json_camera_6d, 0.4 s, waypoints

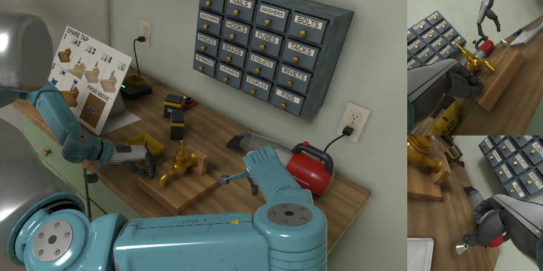R 138 126 930, 10 71 70, 8 -71 70, 52, tips 15 14 124, 24 80 125, 7 81 125. L -163 114 1008, 35 67 66, -86 50 -5, 0, tips 15 -49 121, 24 -51 126, 6 -51 125. Base. Camera 713, 11 -83 -55
{"right": {"position": [0.138, 0.126, 0.930], "rotation": [-0.991, 0.013, 0.132, 0.084, -0.706, 0.703], "gripper": 0.052, "thumb": [0.015, 0.014, 0.124], "index": [0.024, 0.080, 0.125], "middle": [0.007, 0.081, 0.125]}, "left": {"position": [-0.163, 0.114, 1.008], "rotation": [0.360, 0.549, -0.754, -0.864, 0.502, -0.046], "gripper": 0.000, "thumb": [0.015, -0.049, 0.121], "index": [0.024, -0.051, 0.126], "middle": [0.006, -0.051, 0.125]}, "base": [0.000, 0.000, 0.000]}

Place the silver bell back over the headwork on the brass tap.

{"right": {"position": [0.186, 0.172, 0.941], "rotation": [-0.912, 0.340, -0.230, -0.400, -0.612, 0.682], "gripper": 0.052, "thumb": [0.015, 0.014, 0.124], "index": [0.024, 0.080, 0.125], "middle": [0.007, 0.080, 0.125]}, "left": {"position": [-0.165, 0.120, 1.013], "rotation": [0.363, 0.546, -0.755, -0.868, 0.493, -0.060], "gripper": 0.000, "thumb": [0.017, -0.058, 0.117], "index": [0.022, -0.041, 0.122], "middle": [0.005, -0.042, 0.121]}, "base": [0.000, 0.000, 0.000]}
